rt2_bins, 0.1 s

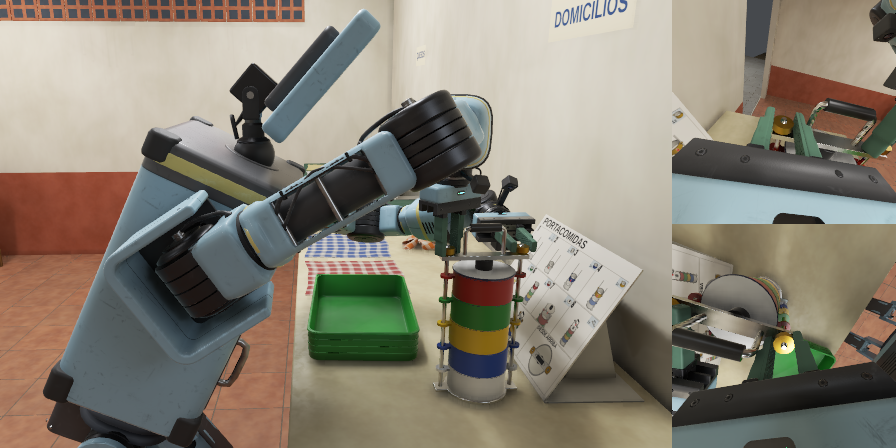R 458 -14 292, 0 0 -100, -86 -51 0, 26. L 596 -16 296, 0 -100 -9, -100 0 0, 27. Base. Camera 189 -928 580, 7 97 -25, 100 -7 0

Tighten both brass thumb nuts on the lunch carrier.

0 128 128 128 128 128 128 171 128 128 128 128 128 128 158 128 128 128
